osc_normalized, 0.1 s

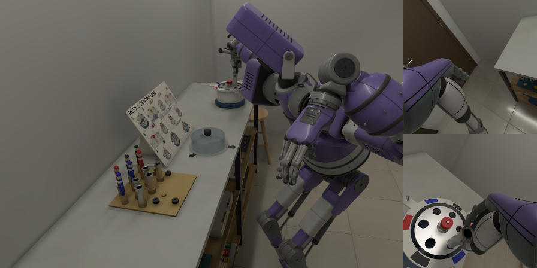R -36 -782 210, -1 0 -100, -51 -86 0, 23, tips 16 27 124, 24 64 125, 6 64 125, -10 43 56. L 330 400 340, 0 0 -100, -92 -39 0, 96, tips 15 12 123, 21 -106 124, 4 -106 125, -13 -107 122. Base. Camera 695 895 731, -25 -86 -45, -95 31 -7

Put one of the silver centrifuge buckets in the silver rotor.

[-0.001, 0.000, -0.007, 0.000, 0.000, 0.000, 0.84, 0.000, 0.000, 0.000, 0.000, 0.000, 0.000, 0.000, 0.000, 0.000, 0.000, 0.000, 0.000, 0.000, 0.000, 0.000, 0.000, 0.000, 0.000, -1.00, 0.000, 0.000, 0.000, 0.000, 0.000, 0.000, 0.000, 0.000, 0.000, 0.000, 0.000, 0.000, 0.000, 0.000, 0.000]
